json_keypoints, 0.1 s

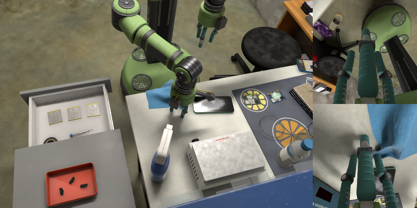R 613 -137 273, 2 1 -100, -98 -19 -2, 40. L 399 10 394, 1 0 -100, -18 -98 0, 46. Camera 1010 -369 1051, -48 17 -86, 25 97 5
{"right": {"points": [610.5, -138.2, 392.9, 642.0, -131.5, 273.4, 583.1, -142.8, 272.3]}, "left": {"points": [398.5, 9.5, 513.5, 393.6, -22.6, 393.4, 405.1, 41.9, 393.6]}}

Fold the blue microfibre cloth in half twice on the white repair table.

{"right": {"points": [598.2, -141.8, 391.9, 629.9, -136.5, 272.4, 570.7, -145.2, 271.3]}, "left": {"points": [398.7, 9.4, 513.4, 393.8, -22.7, 393.3, 405.3, 41.8, 393.5]}}
